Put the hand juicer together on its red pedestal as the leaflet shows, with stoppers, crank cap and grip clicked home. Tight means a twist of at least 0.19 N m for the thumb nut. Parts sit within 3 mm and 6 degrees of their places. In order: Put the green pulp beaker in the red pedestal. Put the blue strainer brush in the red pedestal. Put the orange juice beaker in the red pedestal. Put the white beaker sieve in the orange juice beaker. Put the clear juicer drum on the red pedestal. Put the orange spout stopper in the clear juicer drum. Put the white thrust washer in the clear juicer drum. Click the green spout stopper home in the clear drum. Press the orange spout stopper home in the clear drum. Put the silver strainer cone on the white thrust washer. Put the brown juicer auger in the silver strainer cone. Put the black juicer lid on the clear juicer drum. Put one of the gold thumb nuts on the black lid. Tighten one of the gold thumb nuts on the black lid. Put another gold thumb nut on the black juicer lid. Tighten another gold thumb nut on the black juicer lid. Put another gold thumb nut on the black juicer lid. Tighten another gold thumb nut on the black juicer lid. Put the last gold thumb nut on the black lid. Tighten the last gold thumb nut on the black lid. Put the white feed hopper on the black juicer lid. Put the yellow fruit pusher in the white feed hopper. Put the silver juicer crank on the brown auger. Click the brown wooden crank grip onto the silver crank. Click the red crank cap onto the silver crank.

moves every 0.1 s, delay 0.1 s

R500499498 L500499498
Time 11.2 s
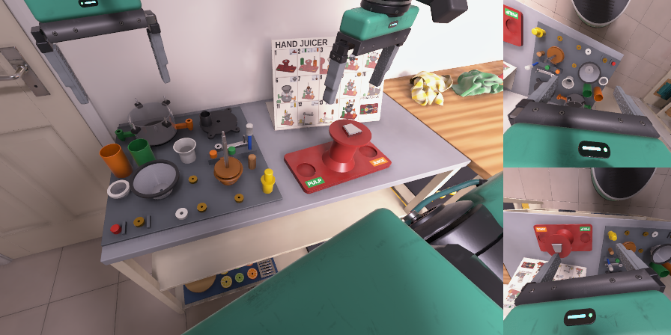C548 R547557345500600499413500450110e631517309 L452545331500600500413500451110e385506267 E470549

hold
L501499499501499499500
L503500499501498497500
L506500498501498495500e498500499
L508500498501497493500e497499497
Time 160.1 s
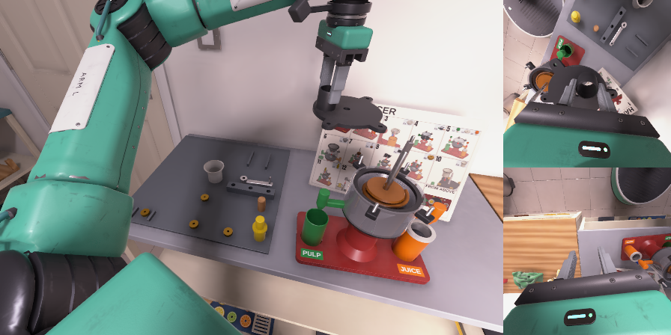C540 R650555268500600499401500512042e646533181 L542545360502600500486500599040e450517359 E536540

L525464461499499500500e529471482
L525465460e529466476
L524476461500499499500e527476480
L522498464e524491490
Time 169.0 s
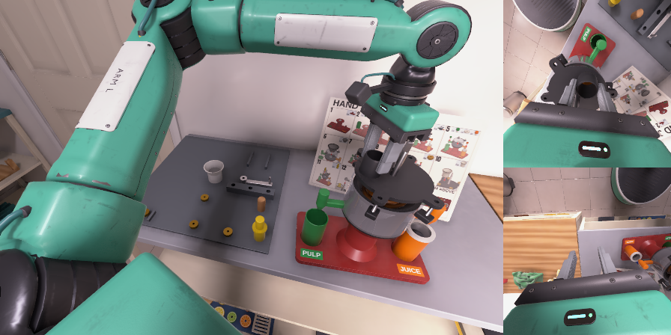C540 R650555268500600499401500512042e646533181 L560569334503600499483501599040e467516357 E536540

L499507499
L498509499
L498510500
L499509500
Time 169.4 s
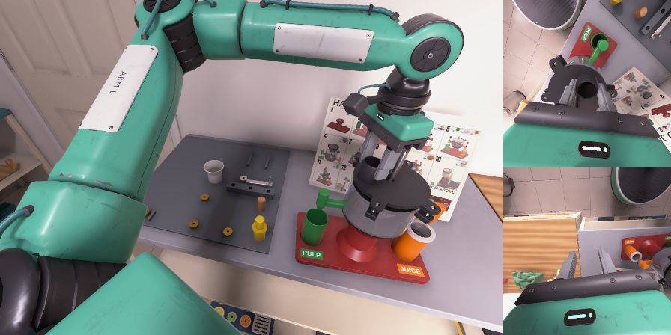C540 R650555268500600499401500512042e646533181 L560573333504600499483501599040e467517358 E536540

L499508499
L498507499
hold
hold
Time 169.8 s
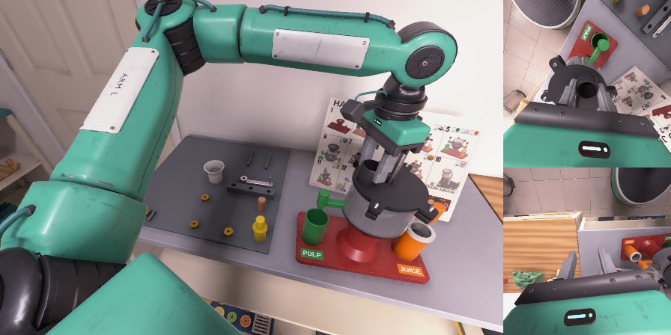C540 R650555268500600499401500512042e647534182 L560574334505600500483501599040e467519359 E536540

L499501500
L499496500e503495497
L498490500e503493496
L498484499
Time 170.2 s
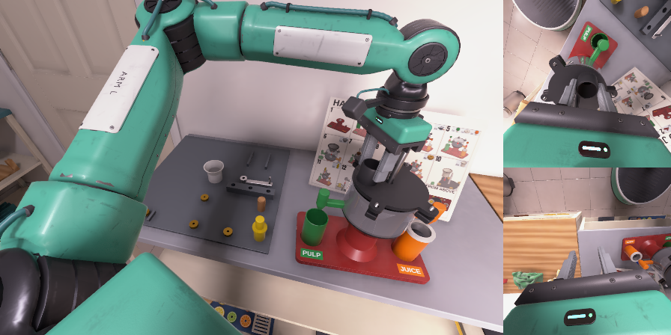C540 R650555268500600499401500512042e646533181 L560572334503600499483501599040e467517357 E536540

L498485499
L498489499
L498494500
hold
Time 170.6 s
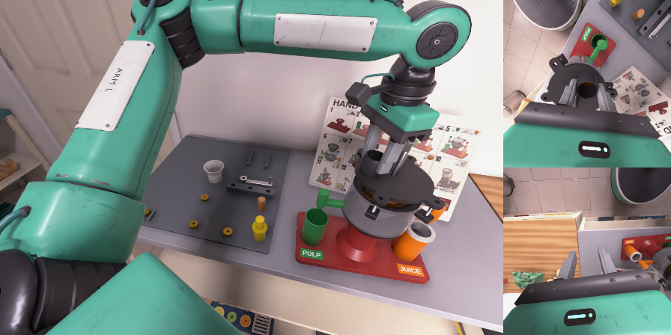C540 R650555268500600499401500512042e646533181 L560568333504600499483501598040e467515357 E536540

hold
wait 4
L500501500501501499500
L500504501501502499500
L499506500
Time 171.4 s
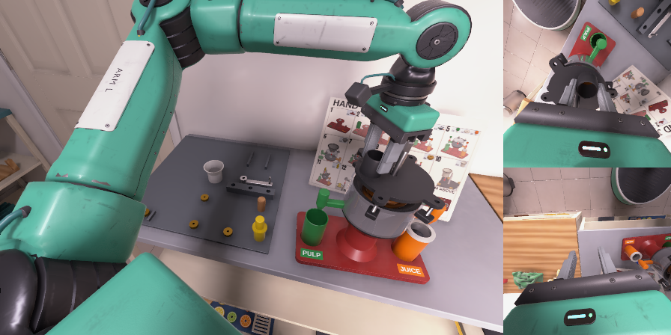C540 R650555268500600499401500512042e646533181 L560569334504600500484501599040e467515357 E536540

L499506500
L498508500
L498510500500501499500
L499510500
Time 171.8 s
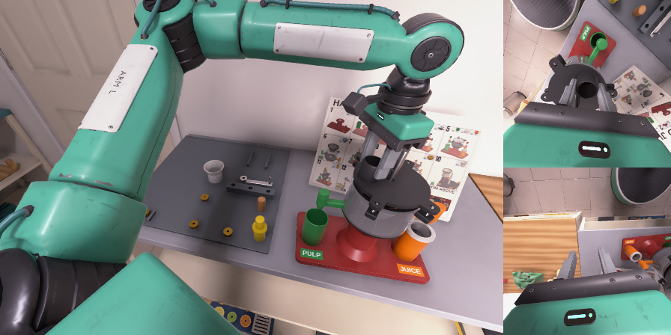C540 R650555268500600499401500512042e646533181 L560573334505600500485500599040e467518358 E536540

L499508499
L498506499
L499506500
hold
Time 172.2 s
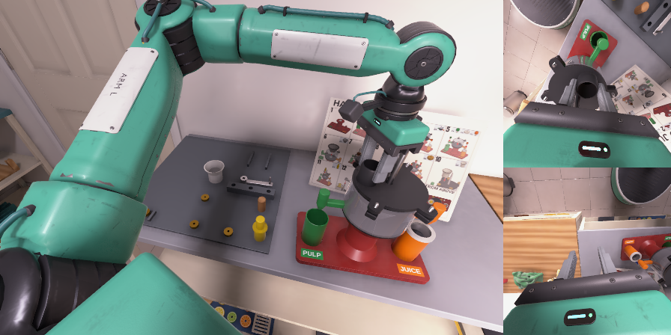C540 R650555268500600499401500512042e647533182 L561574334506600500485501599040e467519359 E536540

L499506500
L499505500
L499501500
L498495500
L498489499e502493496
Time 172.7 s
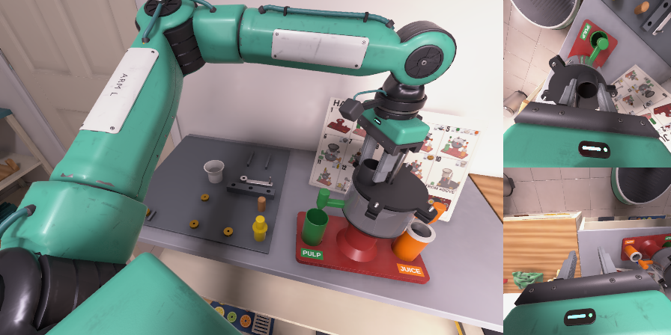C540 R650555268500600499401500512042e646533182 L561574334506600500485501599040e467519359 E536540

L498484499
L498485499
L498489500
hold
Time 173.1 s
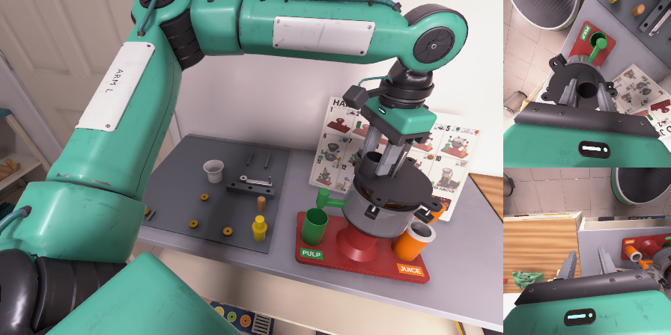C540 R650554268500600499401500512042e646533182 L560568334505600500485501599040e467515357 E536540

L499498500
hold
hold
hold
hold
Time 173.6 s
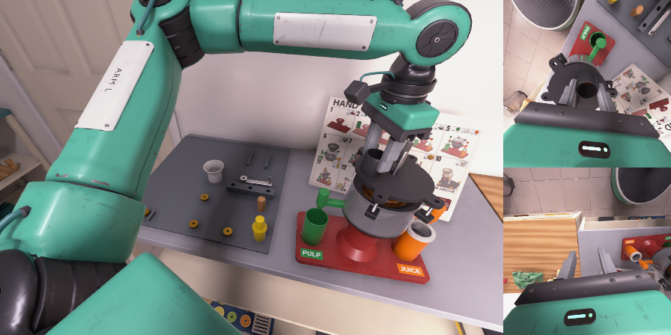C540 R650554268500600499401500512042e646533181 L560568334505600500485501599040e467515357 E536540

hold
L498501499500499499500
L498504499500499498500
L498506499
L499507500
L499508500
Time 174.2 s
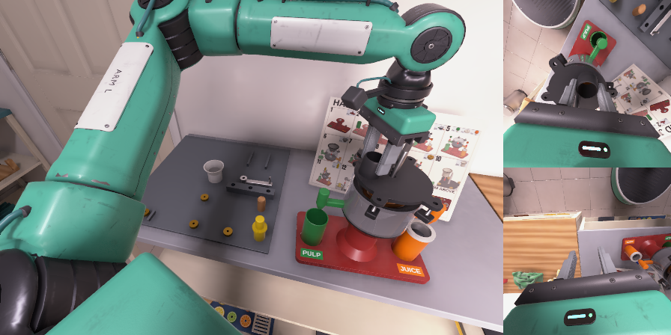C540 R650554268500600499401500512042e646533181 L560570334506600500484501599040e466516358 E536540

L499510499
L498509499
L498508499
L498506500
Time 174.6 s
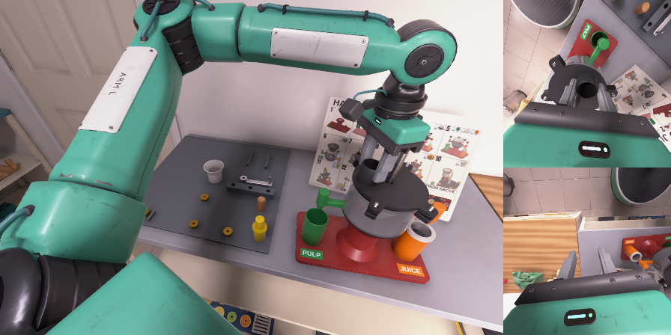C540 R650555268500600499401500512042e646533181 L560574334507600500484501599040e466519359 E536540

hold
hold
hold
L499500500e503497498
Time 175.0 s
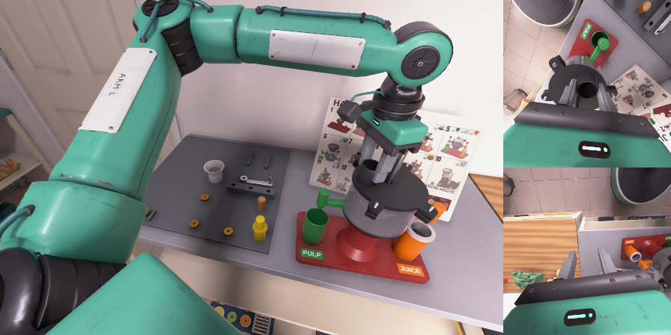C540 R650555268500600499401500512042e646533182 L560574334508600500484501599040e466519359 E536540

L499495500
L499489500
L498484499
L497485499
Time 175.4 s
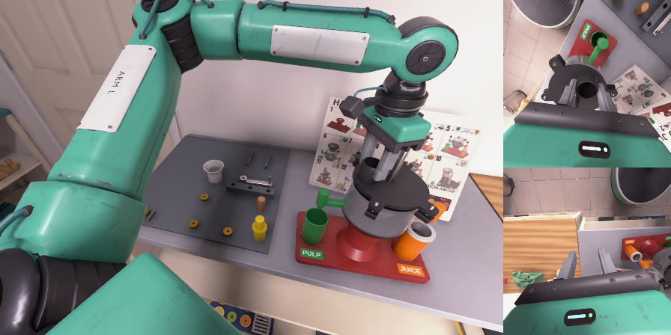C540 R650555268500600499401500512042e646533181 L560571334506600500485501599040e466516358 E536540

L498489500
L499494500
hold
hold
